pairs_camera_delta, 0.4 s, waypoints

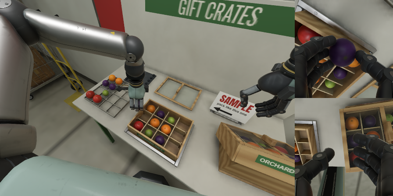R 381 30 406, 0 65 76, 89 34 -29, 30, tips 0 -24 144, 23 23 146, 0 23 146, -23 23 146. L -49 30 600, -1 64 77, 6 -77 64, 41, tips 0 27 144, 23 -21 145, 0 -31 147, -23 -23 146. Base. Camera 608, 0 -64 -77

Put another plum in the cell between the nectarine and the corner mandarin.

R: position x=+0 y=+0 z=+0 grip=+1 thumb thumb_x=+0 thumb_y=+0 thumb_z=+0 index index_x=+0 index_y=+0 index_z=+0 middle middle_x=+0 middle_y=+0 middle_z=+0 ring ring_x=+0 ring_y=+0 ring_z=+0 | L: position x=+35 y=+45 z=+16 rotation rx=-0.2 ry=+0.2 rz=-0.1 grip=-15 thumb thumb_x=+0 thumb_y=-9 thumb_z=-2 index index_x=+0 index_y=+0 index_z=+0 middle middle_x=+0 middle_y=+12 middle_z=-3 ring ring_x=+0 ring_y=+1 ring_z=-1
